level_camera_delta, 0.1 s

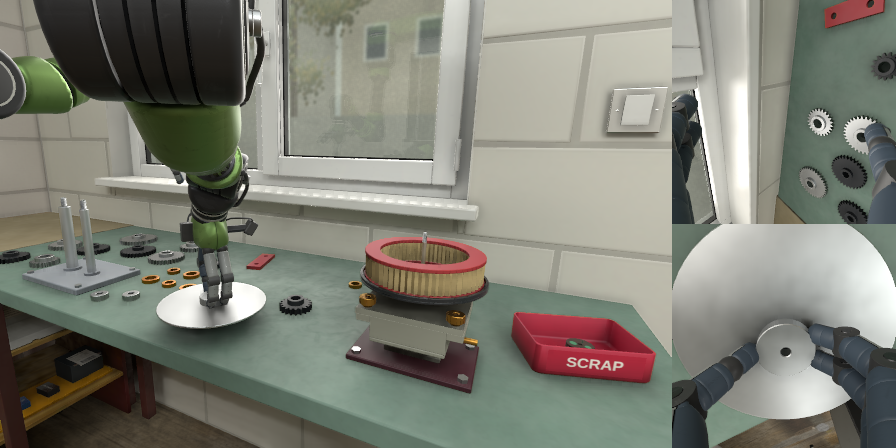R -217 261 616, 0 100 0, 57 0 -82, 37, tips 0 -27 145, 12 27 147, -12 27 146. L -348 27 916, 28 72 63, -32 69 -65, 126, tips 0 75 145, 12 -74 147, -12 -74 147. Base. Camera 315, 0 21 98, 100 -2 0

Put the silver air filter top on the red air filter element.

R501430500500500500485t500520493i500482495m500482495 L500500500 B500500500
